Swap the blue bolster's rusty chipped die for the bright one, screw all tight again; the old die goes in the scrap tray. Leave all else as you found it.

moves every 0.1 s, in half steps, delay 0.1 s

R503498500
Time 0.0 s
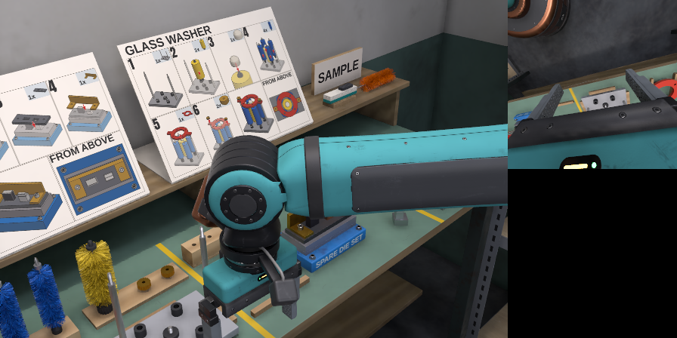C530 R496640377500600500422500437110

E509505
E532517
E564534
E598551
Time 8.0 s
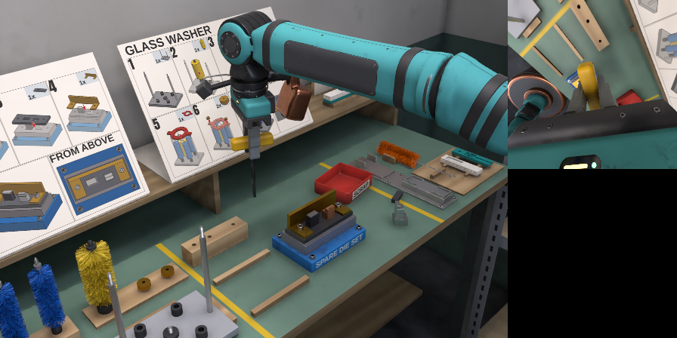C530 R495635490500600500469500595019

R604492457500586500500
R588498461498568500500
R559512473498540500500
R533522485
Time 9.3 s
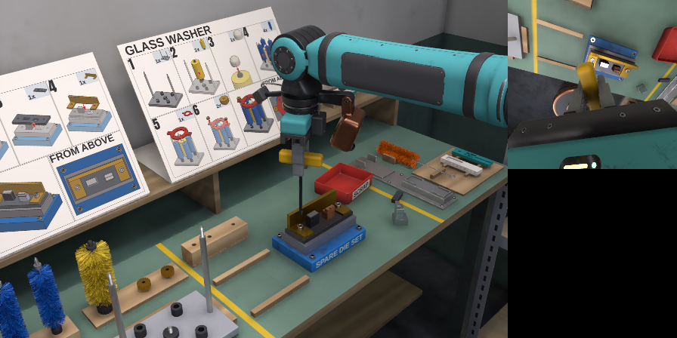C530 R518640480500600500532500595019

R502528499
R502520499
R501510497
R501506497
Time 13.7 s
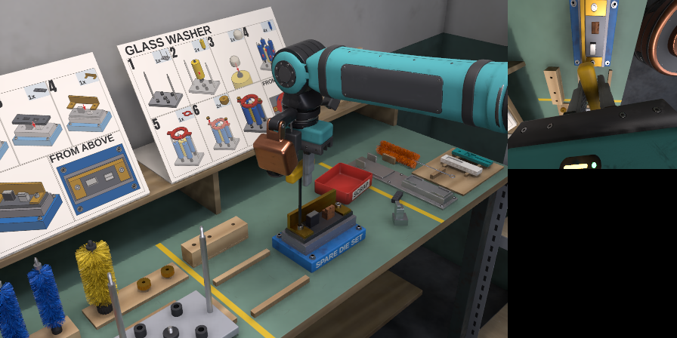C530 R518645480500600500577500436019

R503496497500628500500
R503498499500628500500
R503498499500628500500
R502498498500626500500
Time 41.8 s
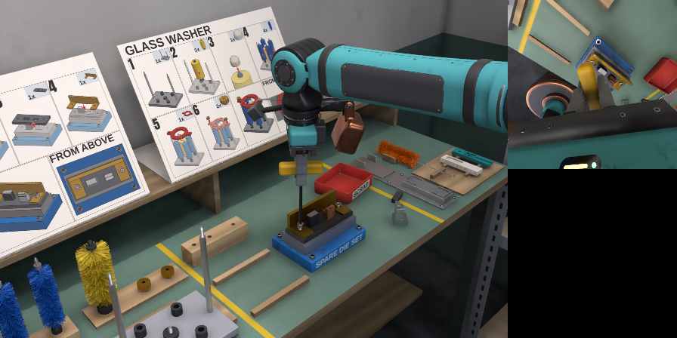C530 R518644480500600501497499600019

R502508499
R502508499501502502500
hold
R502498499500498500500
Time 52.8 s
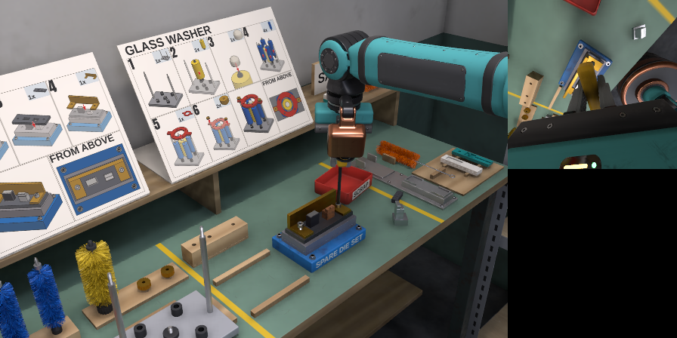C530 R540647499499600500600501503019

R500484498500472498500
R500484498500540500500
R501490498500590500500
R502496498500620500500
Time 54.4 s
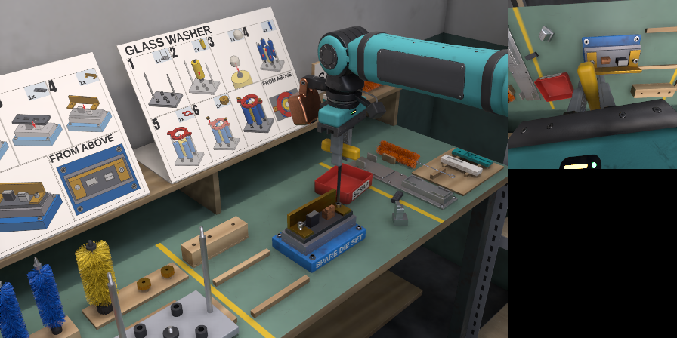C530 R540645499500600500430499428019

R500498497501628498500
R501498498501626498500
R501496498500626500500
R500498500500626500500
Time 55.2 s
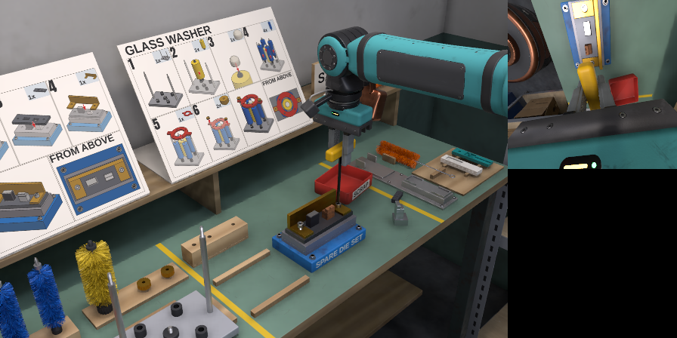C530 R540645499500600500427500568019

R501498498500626500500
R501500498500626500500
R500500498498620500500
R500506498498578500500
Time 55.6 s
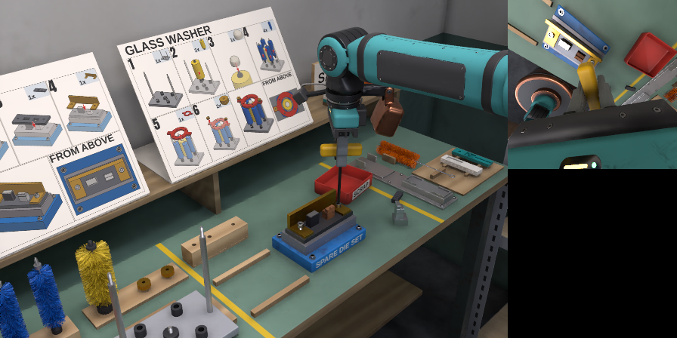C530 R540646499500600501500499600019

R502508500500532500500
R502508499
R502502499500498500500
hold
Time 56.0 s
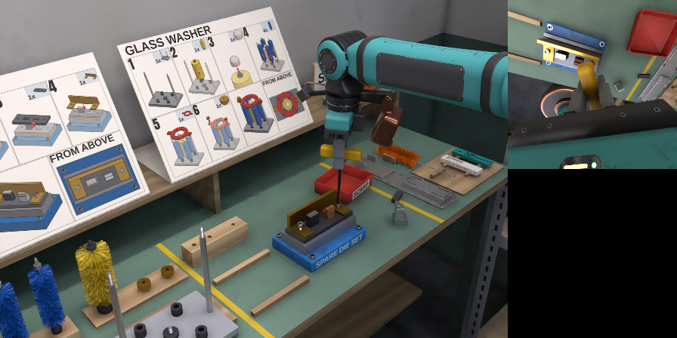C530 R540647499500600500533500594019

hold
R501498497
R501498497502492499500
R501498497500454500500
R501498497500412500500
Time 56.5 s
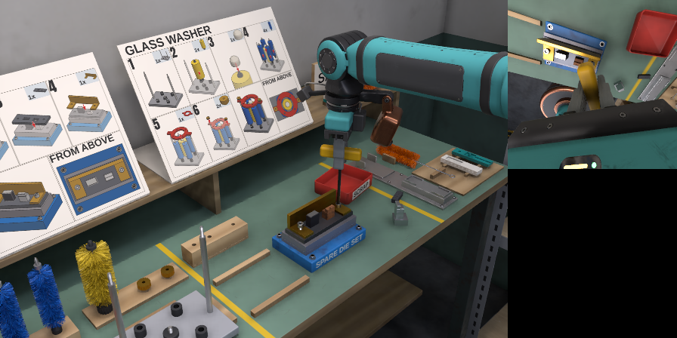C530 R540647499500600500532500595019

R502498500500384500500
R502498498502376500500
R500498498502374500500
R501498498502372501500
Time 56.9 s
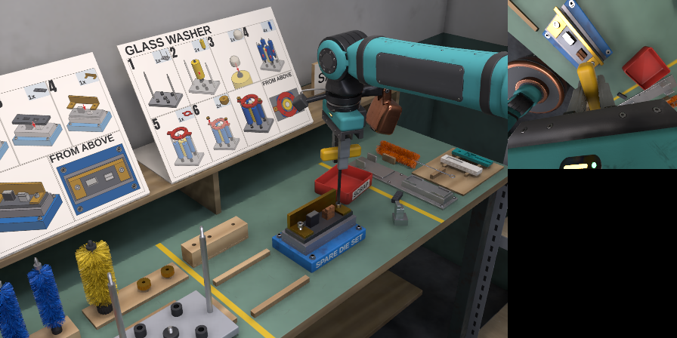C530 R540647499500600500468500595019

R501498498500372500500
R501498499500374500500
R502498499501374502500
R501498497501374502500
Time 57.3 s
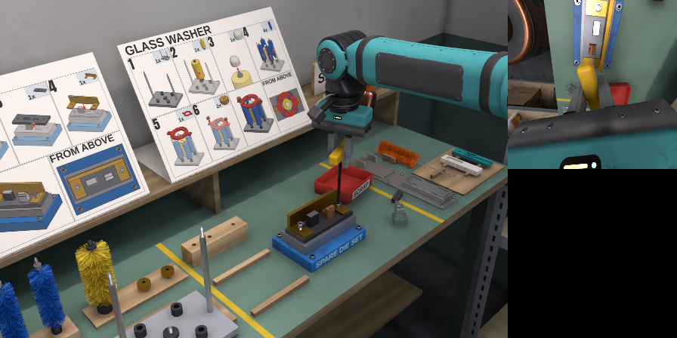C530 R540647499500600500413500550019

R502498498500374502500
R502498498502374500500
R502496498500374500500
R501496498500374500500
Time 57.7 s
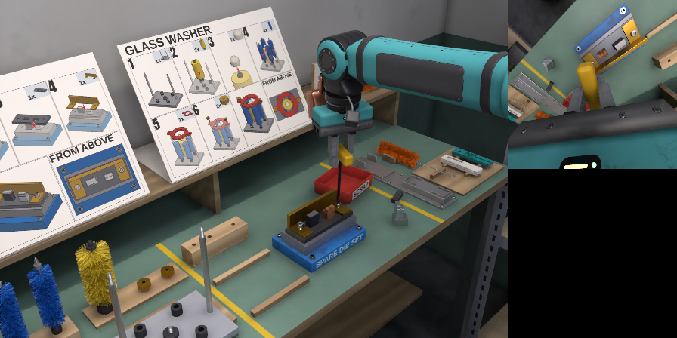C530 R540647499500600500408500461019

R501496498500372500500
R501496499500372500500
R502496499498374501500
R502496499498374501500
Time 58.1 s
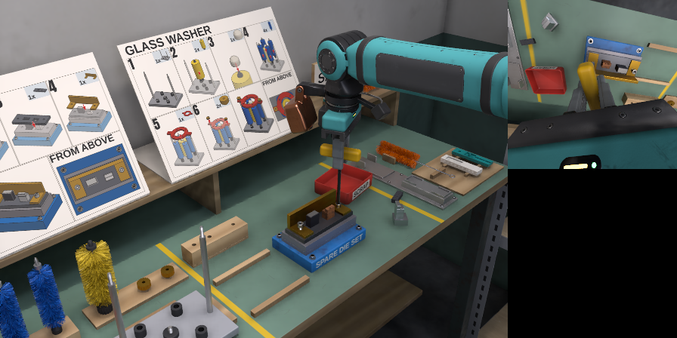C530 R540647499500600501466501406019

R502496500500374500500
R502496498500374500500
R501496498500374500500
R501496498500372500500
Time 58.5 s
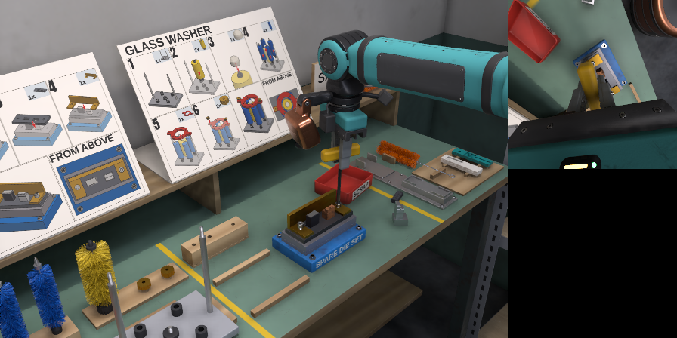C530 R540647499500600500536501407019

R501496498500372500500
R502496499500374500500
R500496500499374498500
R499496498501382498500
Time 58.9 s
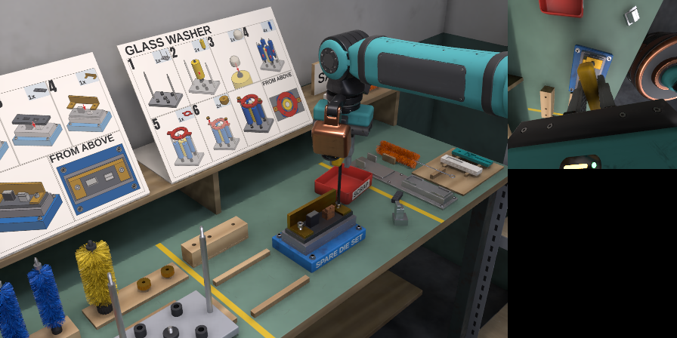C530 R540647499499600500596501473019

R500490498500420498500
R502484498500472500500
R502484499500540500500
R501490498500590500500
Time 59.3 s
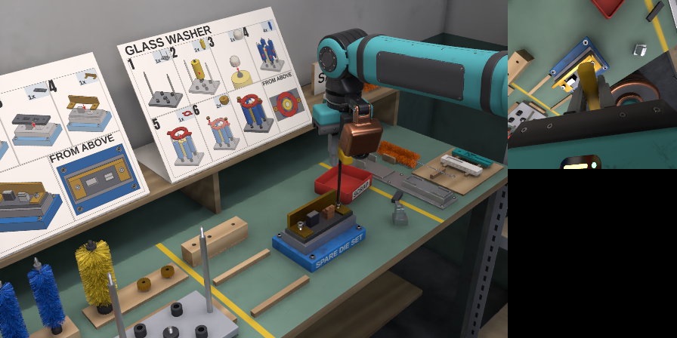C530 R540646500500600500596500526019

R500496498500620500500
R500496498500626500500
R502498498500626500500
R501496497501626502500
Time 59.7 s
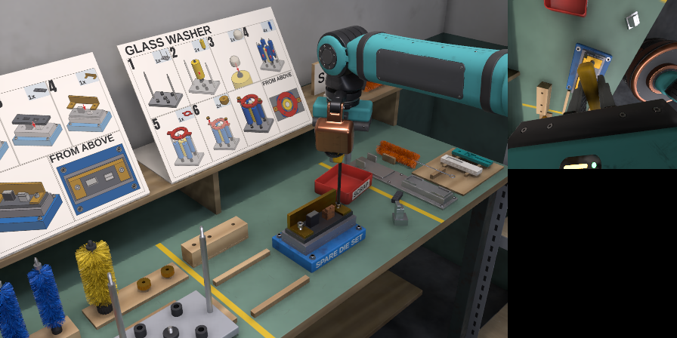C530 R540645500500600500592500461019

R503498498501628502500
R503496497501628501500
R501498498500628500500
R501498498500626500500
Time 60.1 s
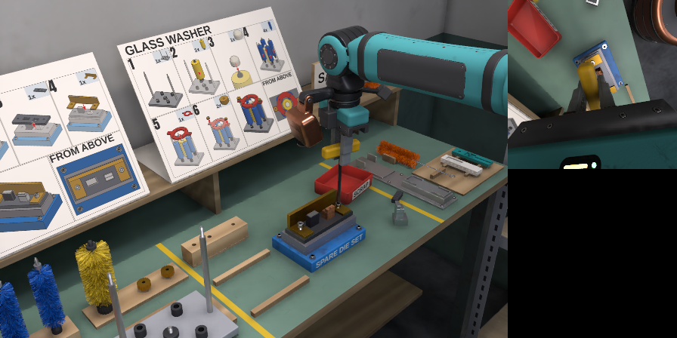C530 R540645499500600500534500406019

R500498498500626500500
R500496498500626500500
R499496498500628500500
R501498497500628500500
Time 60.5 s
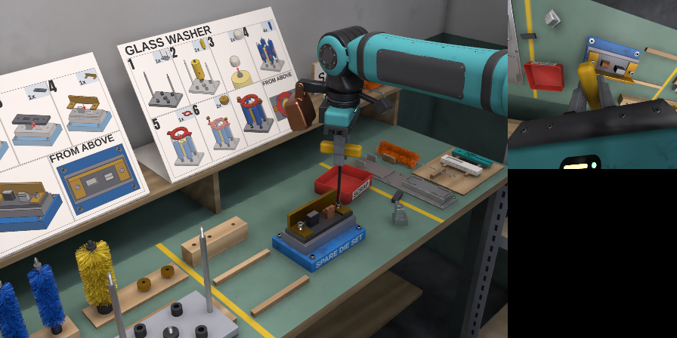C530 R540645499500600500454500411019

R500498497501628502500
R501496498503626500500
R501496498501626498500
R501498498500626500500
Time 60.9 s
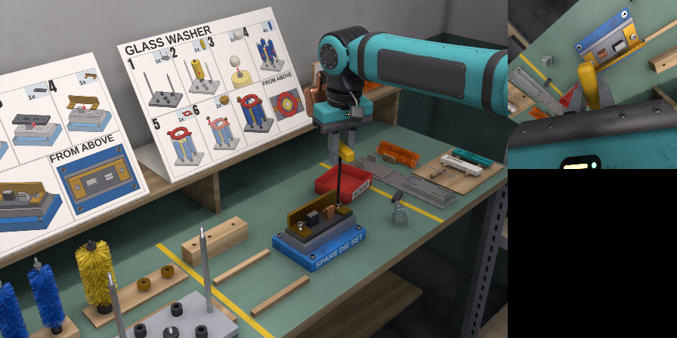C530 R540645499499600500404500473019

R500498498500628500500
R502496498500628500500
R502496499500628500500
R500498500500626500500
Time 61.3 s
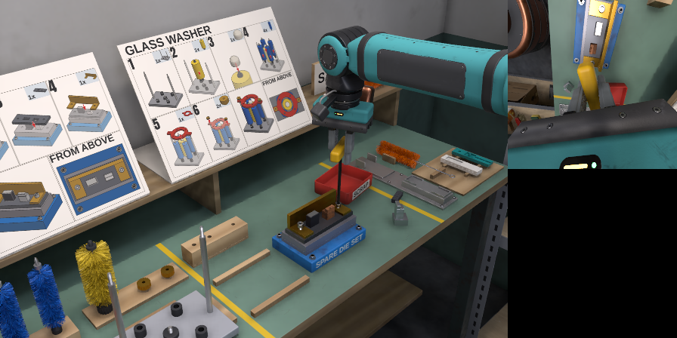C530 R540645499500600500410500544019

R500500500500626500500
R501500498500626500500
R501500498500628500500
R500500498500620502500
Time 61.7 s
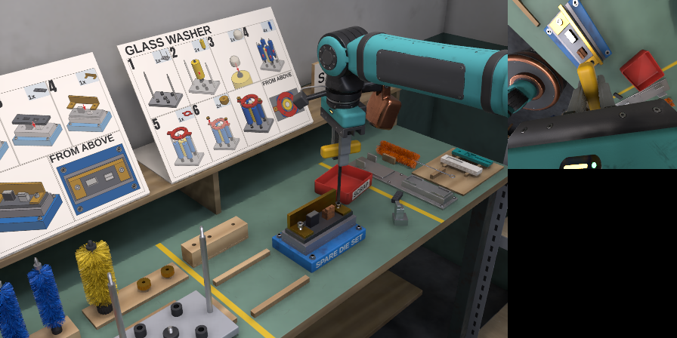C530 R540645499500600501471499596019

R500504498498578500500
R502508500498530500500
R502508499
hold
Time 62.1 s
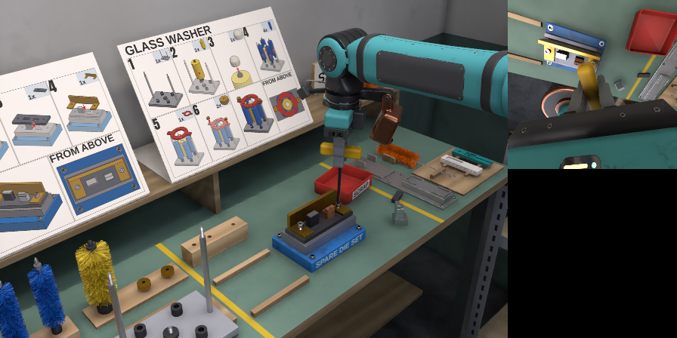C530 R540646499500600500534500594019

hold
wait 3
R499500498
hold
hold
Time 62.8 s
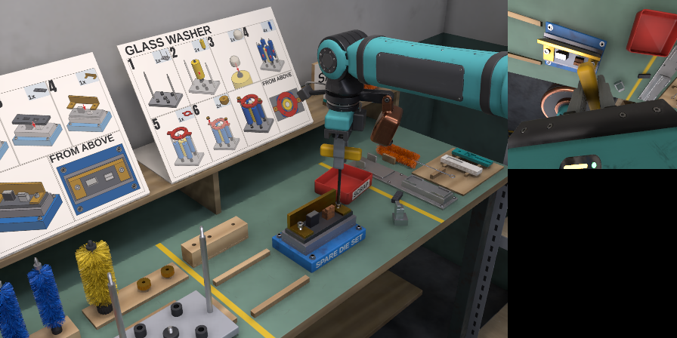C530 R540647499500600500533500594019

R501500497500456500500
R501500497501410502500
R501500498500378500500
R500498498500372500500
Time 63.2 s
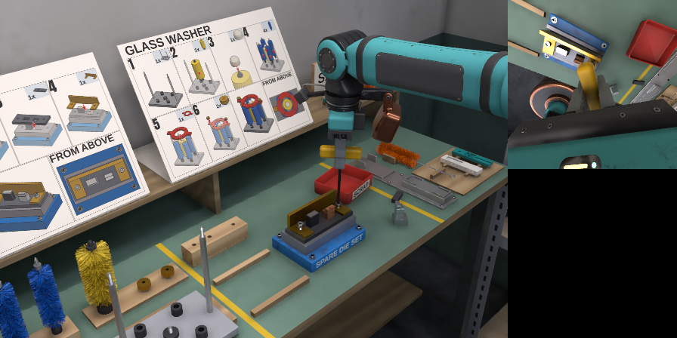C530 R540647499500600500509500600019

R500498498502372500500
R501498498502372501500
R501498498502374501500
R501498499500374500500
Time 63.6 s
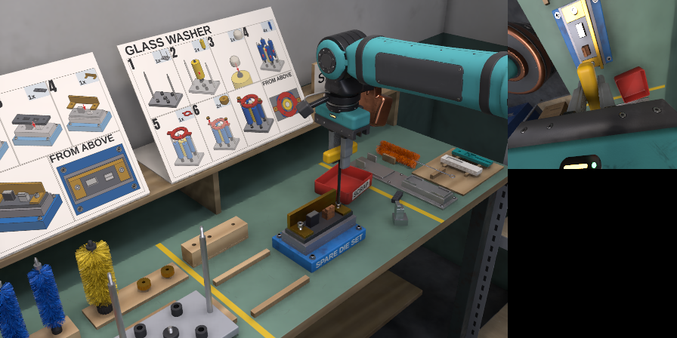C530 R540647499500600500433500574019

R502498499501374502500
R501498497501374502500
R502498498500374502500
R500498498500372500500
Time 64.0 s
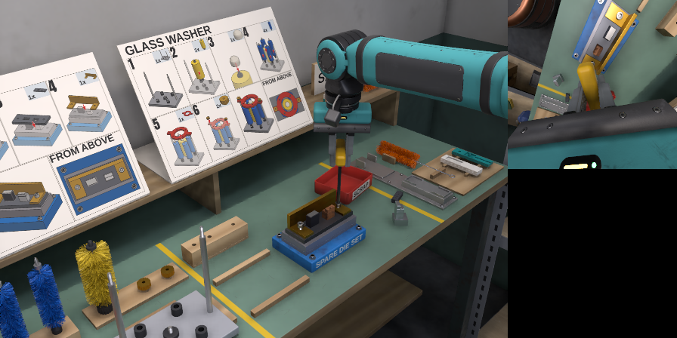C530 R540647499500600500400500502019

R500498498500372502500
R501498498499374502500
R501498498499374502500
R501498499499374501500
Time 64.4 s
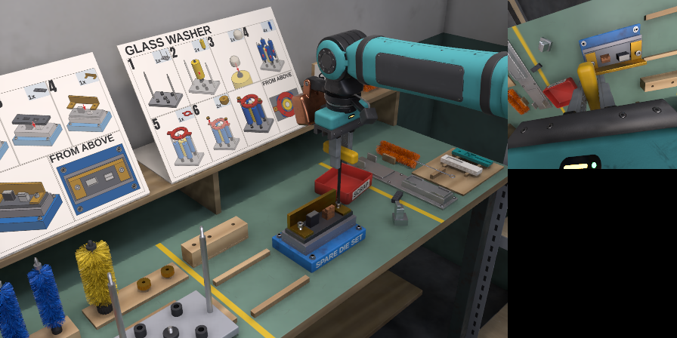C530 R540647499501600500424501435019

R502498499498374501500
R501498497500374500500
R502498498500372500500
R500498498500372500500
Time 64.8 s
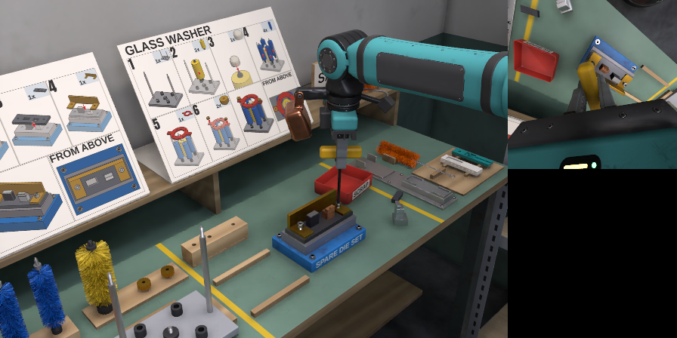C530 R540647499500600500505500400019

R500498500498374499500
R501498498498374499500
R501498498500374500500
R502498499500374500500
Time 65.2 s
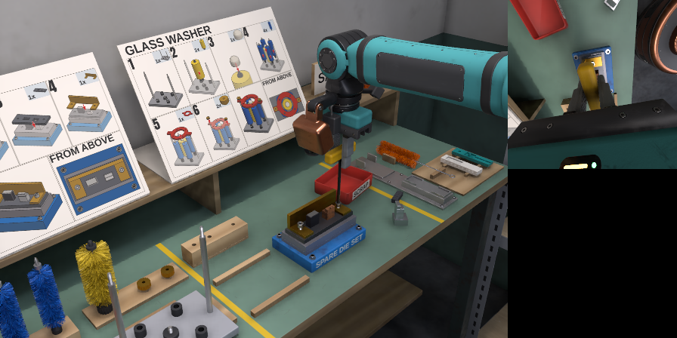C530 R540647499500600500577500436019

R499498498500374500500
R499496498499380498500
R500490498500420500500
R500484498500472500500
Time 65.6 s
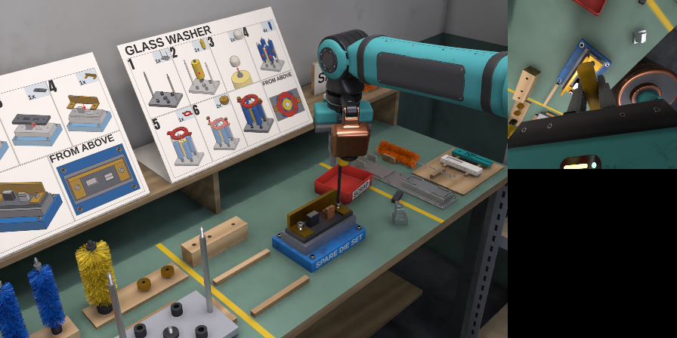C530 R540647499500600500600500502019

R500484498500540500500
R501490498500590500500
R502496498500620500500
R502498498500626502500
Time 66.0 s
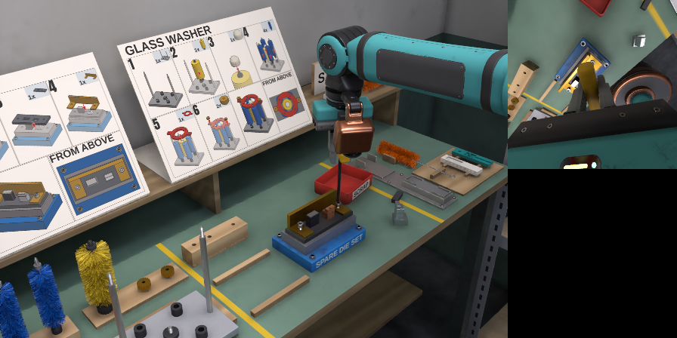C530 R540645499500600500600500510019

R502498498500626502500
R501496497500626500500
R500496497500628500500
R501498499500628500500
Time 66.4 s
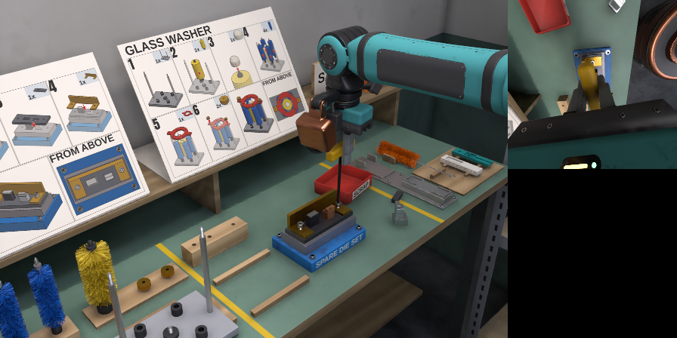C530 R540645499500600500569500427019

R501498498502628501500
R501498498502626501500
R500496498500626502500
R502496498500626502500
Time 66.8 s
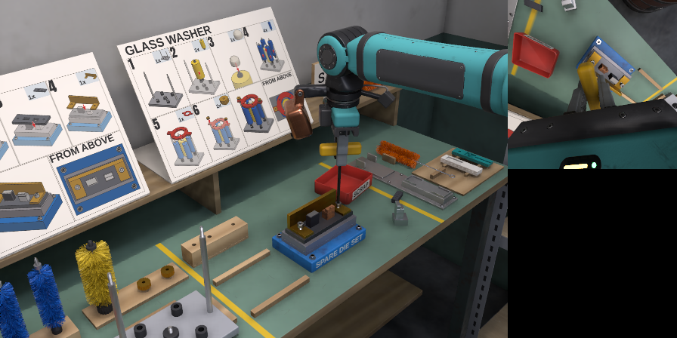C530 R540645499500600500493500400019

R501496498500628500500
R501498497500628500500
R500498497500628500500
R501498498500626500500
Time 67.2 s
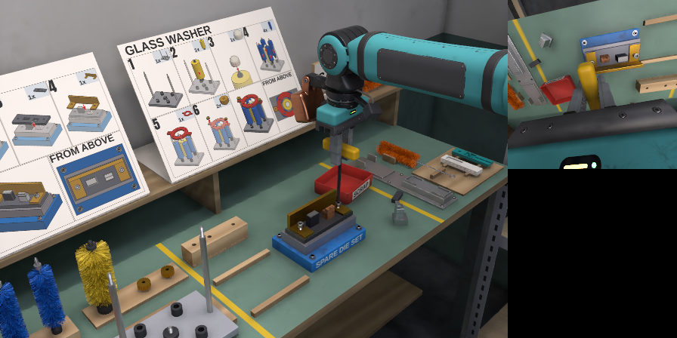C530 R540645499500600500422500438019

R501496498500626500500
R501496498500626500500
R500498498500628500500
R500498498500628500500
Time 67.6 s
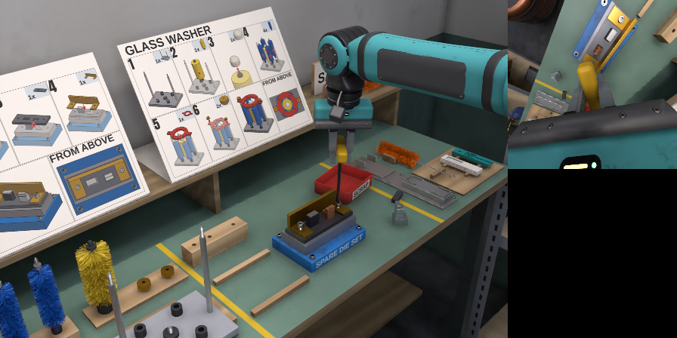C530 R540645499499600500400499504019

R500498500499628498500
R500498500499626498500
R501498499500626500500
R501498498500626500500
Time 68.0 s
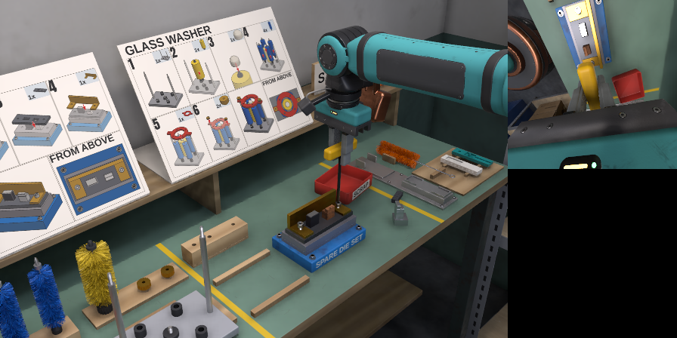C530 R540645499500600500444500583019

R503498499500628500500
R500502500500620500500
R502506498500578500500
R502508498498530500500
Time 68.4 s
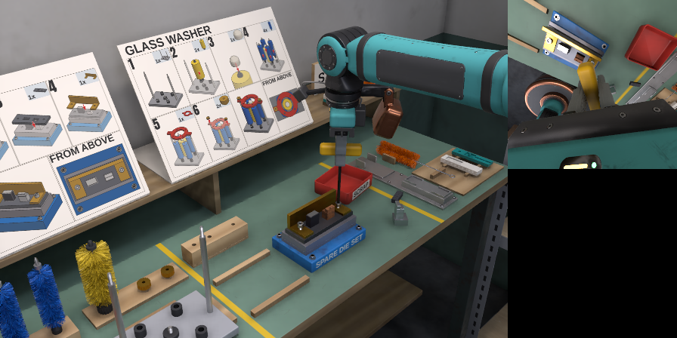C530 R540645499500600501512499599019

R502508499
hold
hold
R501500497500454500500
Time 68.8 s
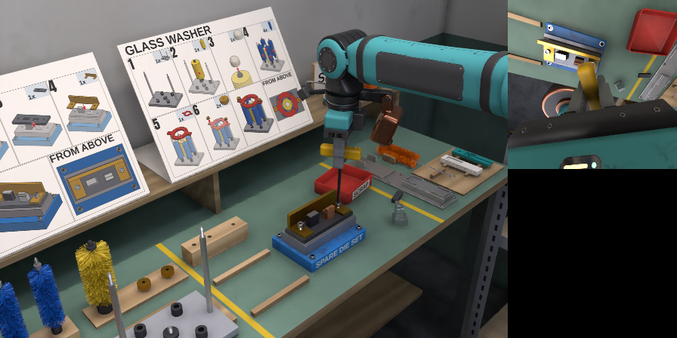C530 R540647500500600500534500594019

R501500497500408500500
R501500498500378500500
R500500498502374500500
R500500498502372500500
